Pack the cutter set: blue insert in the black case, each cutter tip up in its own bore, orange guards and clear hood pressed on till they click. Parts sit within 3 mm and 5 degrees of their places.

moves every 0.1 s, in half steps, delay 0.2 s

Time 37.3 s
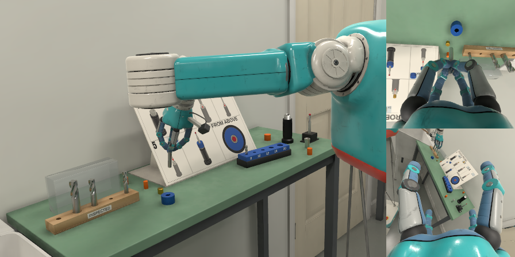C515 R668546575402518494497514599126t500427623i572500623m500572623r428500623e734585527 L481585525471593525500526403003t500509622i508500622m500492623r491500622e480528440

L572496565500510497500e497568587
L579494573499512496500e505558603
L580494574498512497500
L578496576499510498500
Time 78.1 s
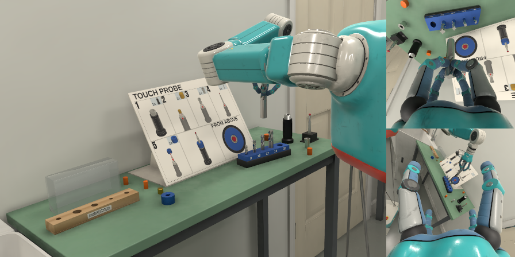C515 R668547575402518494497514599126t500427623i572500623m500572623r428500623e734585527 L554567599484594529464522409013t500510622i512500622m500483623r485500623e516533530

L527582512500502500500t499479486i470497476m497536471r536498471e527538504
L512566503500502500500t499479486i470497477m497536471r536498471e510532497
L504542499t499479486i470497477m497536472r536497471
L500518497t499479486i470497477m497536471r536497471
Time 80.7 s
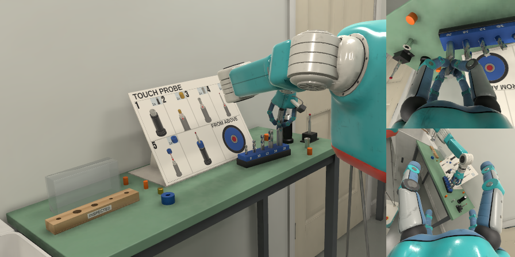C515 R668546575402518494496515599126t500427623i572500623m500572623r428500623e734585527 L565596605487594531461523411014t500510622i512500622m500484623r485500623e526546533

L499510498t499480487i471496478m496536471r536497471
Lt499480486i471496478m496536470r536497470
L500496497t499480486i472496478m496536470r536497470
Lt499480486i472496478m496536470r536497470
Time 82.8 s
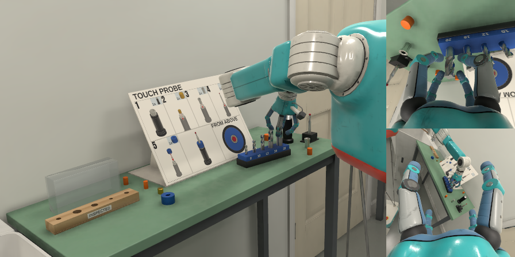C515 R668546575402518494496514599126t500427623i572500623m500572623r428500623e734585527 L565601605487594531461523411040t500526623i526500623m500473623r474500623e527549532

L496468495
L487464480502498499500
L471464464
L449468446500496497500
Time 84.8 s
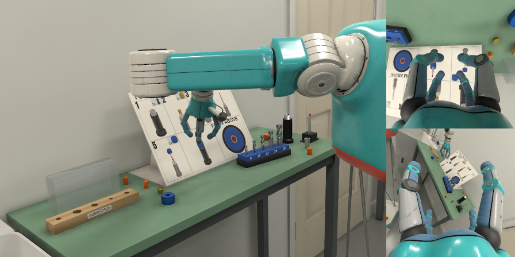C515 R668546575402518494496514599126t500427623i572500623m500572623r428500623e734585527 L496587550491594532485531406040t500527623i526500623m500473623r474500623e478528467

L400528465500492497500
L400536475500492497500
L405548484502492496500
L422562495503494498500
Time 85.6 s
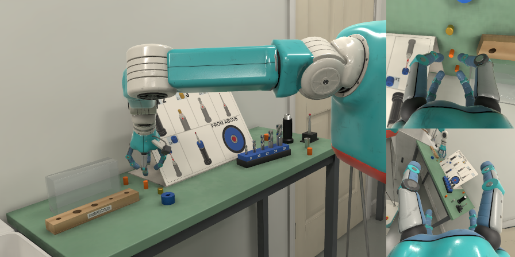C515 R668546575402518494496514599126t500427623i572500623m500572623r428500623e734586528 L459606541493594533496533406040t500527623i526500623m500473623r474500623e478527457

L502504499
hold
hold
L499500506t500495500i495500500m500505500r505500500
L499506511
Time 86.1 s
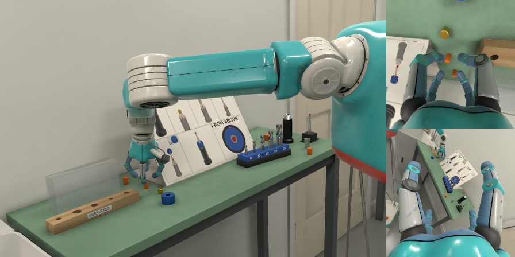C515 R668546575402518494496514599126t500427623i572500623m500572623r428500623e734586528 L458610541492594533497533406040t500527623i526500623m500473623r474500623e477531459

L500512516t500495500m500505500r505500500
L500516516t500495500i495500500m500505500r505500500
L498520514t500495500i495500500m500505500r505500500
L499522511t500495500i495500500m500505500r505500500
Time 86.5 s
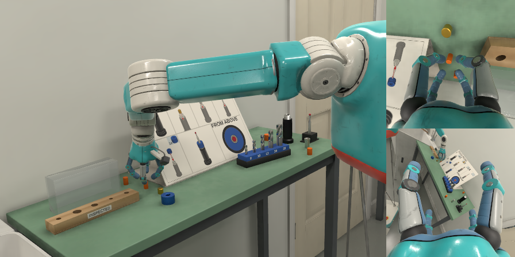C515 R668546575402518494496514599126t500427623i572500623m500572623r428500623e734586528 L458612544492594533497533406031t500522623i522500623m500478623r478500623e478534460

L498516507t500495500i495500500m500505500r505500500
L498512504t500495500i495500500m500505500r505500500
L498508501t500495500i495500500m500505500r506500500
Lt500495500i495500500m500505500r506500500
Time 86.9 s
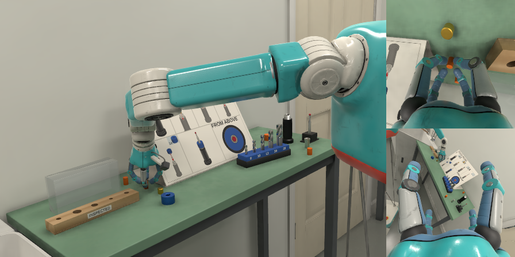C515 R668546575402518494496514599126t500427623i572500623m500572623r428500623e734586528 L457617546492594533497533406019t500516623i517500623m500483623r483500623e478538463

Lt500495500i495500500m500506500r506500500
Li494500500m500504500r506500500
Lt500495497i493500496m500508496r508500496
Lt500486490i479500486m500522485r522500485
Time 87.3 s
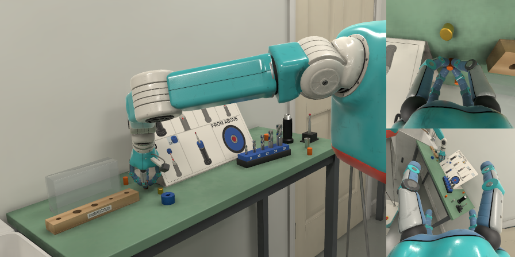C515 R668546575402518494496514599126t500427623i572500623m500572623r428500623e734586528 L457618546492594533497533406011t500511624i512500624m500486624r488500624e478540464

Lt500478483i469500474m500533473r532500472
L502496499t500476482i466500470m500535470r534500469
L502484499r533500471
L502472496t500478484r532500473
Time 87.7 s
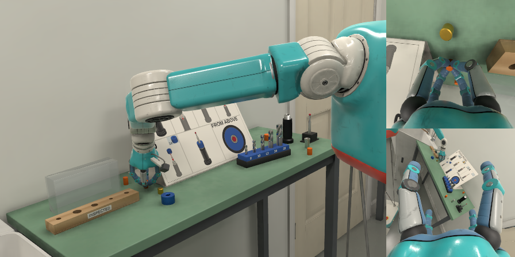C515 R668546575402518494496514599126t500427623i572500623m500572623r428500623e734586528 L457618546492594533497533406007t500508622i511500623m500488623r491500622e478539464

L505462483i466500471
L513458472499502498500
L530452471497504500500
L551452480497504500500
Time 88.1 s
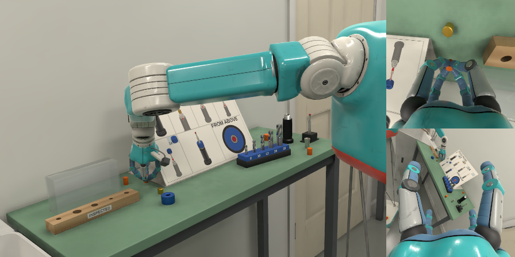C515 R668546575402518494496514599126t500427623i572500623m500572623r428500623e734586528 L458612544492594533497533406006t500508622i511500623m500488623r491500622e478536462

L571452500494504499500
L586458518494506499500
L593466536494506499500
L592474545493506498500
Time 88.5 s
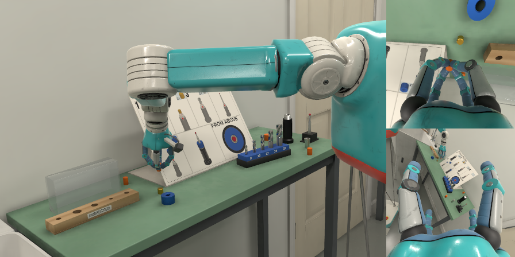C515 R668546575402518494496514599126t500427623i572500623m500572623r428500623e734586528 L470603542493595530494530405006t500508622i511500623m500488623r491500622e477527458

L590478551493506498500e503534562
L589480557494506499500e507532573
L589482560494506499500e514538581
L587486558493506498500
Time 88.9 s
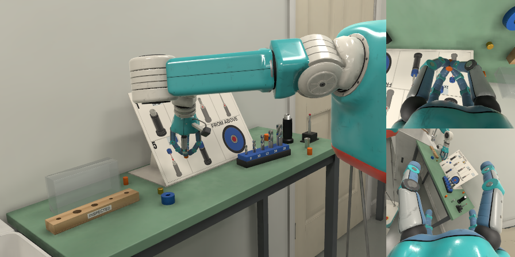C515 R668546575402518494496514599126t500427623i572500623m500572623r428500623e734585527 L490597552495596526490526404006t500508622i511500623m500488623r491500622e478531467

L583488559494506499500
L584488561494506499500t500479485i466499470m501535470r531499474
L584490561493506501500
L585492562494506499500
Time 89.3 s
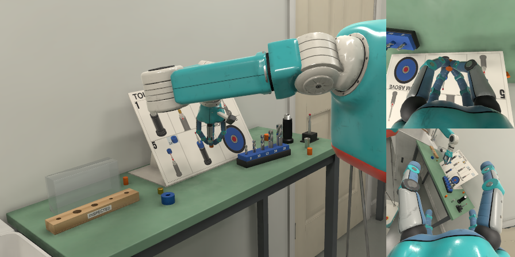C515 R668546575402518494497514599126t500427623i572500623m500572623r428500623e734585527 L508595565496597522485521403006t500508622i511500623m500488623r491500622e482539485

L581496560496506501500
L576498557496504501500i466499470m501535470r531499474
L562500545497504500500i466499470m501535470r531499474
L545504531i466499470m501535470r531499474
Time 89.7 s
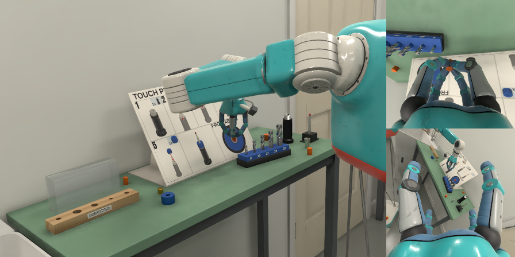C515 R668546575402518494497514599126t500427623i572500623m500572623r428500623e734585527 L526594579497598518481517403006t500508622i511500623m500488623r491500622e492544504

L522512515500502500500t501479485i466499470m501535470r531499474
L508516504t501479485i466499470m502535470r531499474
Lt501479485i466499470m502535470r531499474
L502502499t501479485i466499470m502535470r531499474
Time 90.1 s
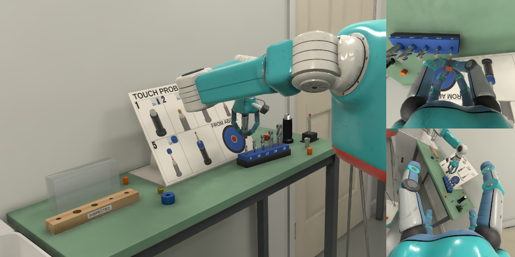C515 R668546575402518494496514599126t500427623i572500623m500572623r428500623e734585527 L534596585497599516480515403006t500508622i511500623m500488623r491500622e499546514

Li466499470m502535470r531499474
Li466499470m502535470r531499474
L499498498t501479485i466499469m502535469r531498474
L499504498498500497500t501479485i466499469m502535469r531498474
L499510496497500492500t501480485i466499469m502535469r531498474
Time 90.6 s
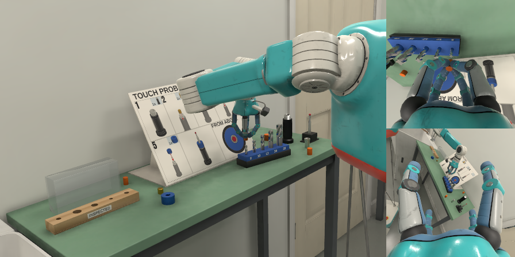C515 R668546575402518494496514599126t500427623i572500623m500572623r428500623e734585527 L534598585497599516479516403006t500508622i511500623m500488623r491500622e500547514

L500512497497500492500t501480486i466498470m502535470r531498475
L499512498496500495500t501480486i466498470m502535470r531498475
L499510498t501480486i466498470m502535470r531498475
L499508498t501480486i466498470m502535470r531498474
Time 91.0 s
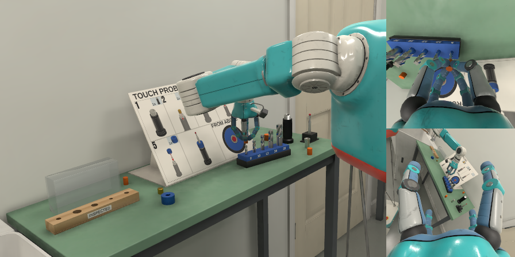C515 R668546575402518494496514599126t500427623i572500623m500572623r428500623e734585527 L534600585502599514480514403006t500508622i511500623m500488623r491500622e500548513

L500504500t501480486i466498470m502535470r531498474
L498504501t501480486i466498469m502535469r531498474
L500504500t501480486i466498469m502535469r531498474
L500506497t501480486i466498469m502535469r531498474
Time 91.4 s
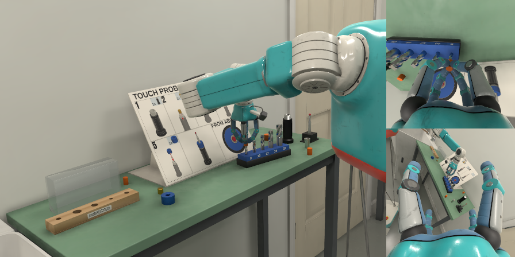C515 R668546575402518494496514599126t500427623i572500623m500572623r428500623e734585527 L534602585502599513480513403006t500508622i511500623m500488623r491500622e500549513

Lt501480486i466498469m502535469r531498474
Lt501480486i466498469m502535469r531498474
Lt501480486i466498469m502535469r531498474
Lt501480486i466498469m502535469r531498474
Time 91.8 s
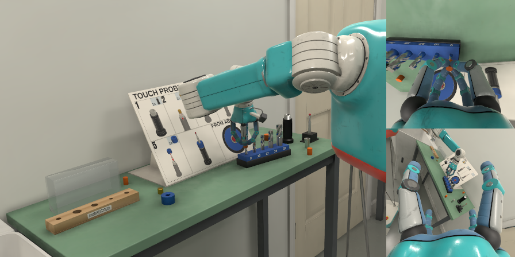C515 R668546575402518494496514599126t500427623i572500623m500572623r428500623e734585527 L534604585502599513480513403006t500508622i511500622m500488623r491500622e501550513

L502498499t501480486i466498469m502535469r531498474
L502504499t501480486i466498469m502535469r531498474
L499510498t501480486i466498469m502535469r531498475
L499514498t501480486i465498469m502535469r531498475
L500516500t501480487i465498469m502535469r531498475
L502516499t501480487i465498469m502535469r531498475
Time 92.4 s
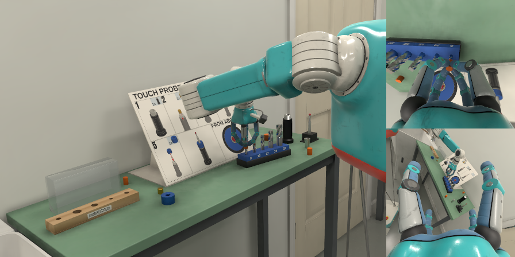C515 R668546575402518494496514599126t500427623i572500623m500572623r428500623e734585527 L534605585502599513480513403006t500508622i511500622m500488623r491500622e501551513

L500516497t501480487i465498469m503535470r531498475
L499518498t501480486i465498469m503535470r531498475
Lt501480486i465498469m503535470r531498475
L499512498t501480486i465498469m503535470r531498475
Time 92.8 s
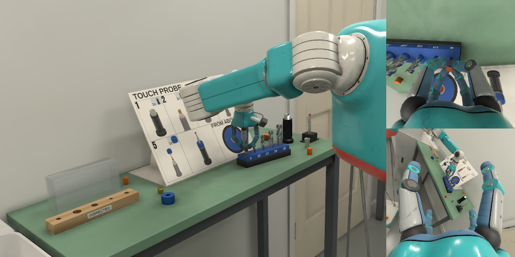C515 R668546575402518494496514599126t500427623i572500623m500572623r428500623e734585527 L534607585502599514480514403006t500508622i511500622m500488623r491500622e501552513

L498508497t501480486i465498469m503535470r531498475
L498504497t501480486i465498468m503535469r530498475
L499500496t501480486i465498468m503535469r530498475
Lt501480486i465498468m503535469r530498475
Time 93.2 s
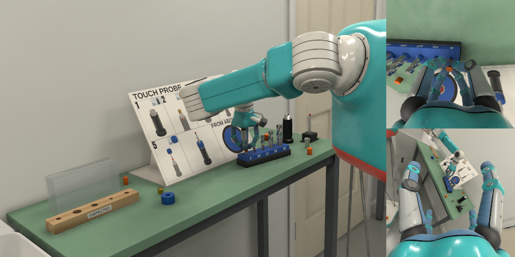C515 R668546575402518494496514599126t500427623i572500623m500572623r428500623e734585527 L534607585502599514480514403006t500508622i511500622m500488623r491500622e501552513

L499500498t501480486i465498468m503535469r530498475
Lt501480486i465498468m503535469r530498475
Lt501480486i465498468m503535469r530498475
Lt501485490i472498478m502528479r524498483
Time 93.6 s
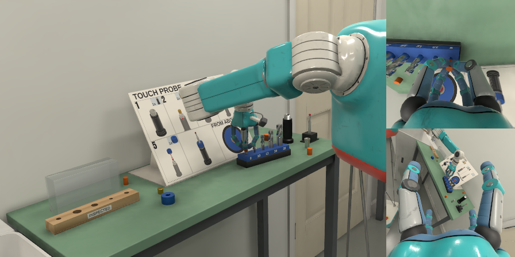C515 R668546575402518494496514599126t500427623i572500623m500572623r428500623e734585527 L534607585502599513480513403006t500508622i511500622m500488623r491500622e501552513

Lt500495497i489499494m501511494r509499495
Lt500501500i501500500m500499500r499500500
Lt500502500i502500500m500498500r498500500
Lt500503500i503500500m500497500r497500500
Lt500504500i503500500m500497500r497500500
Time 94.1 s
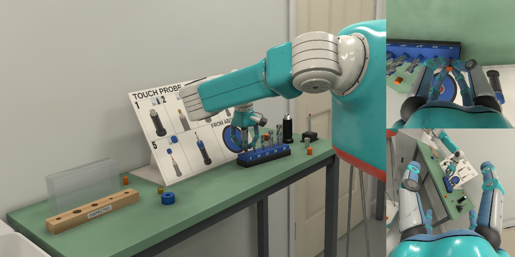C515 R668546575402518494496514599126t500427623i572500623m500572623r428500623e734585527 L534607585502599513480514403010t500510622i512500623m500487623r489500623e501552513

Lt500514501i512500500m500488500r486500500
Lt500515501i514500500m500487500r485500500
Li512500500
Lt500506500m500494500
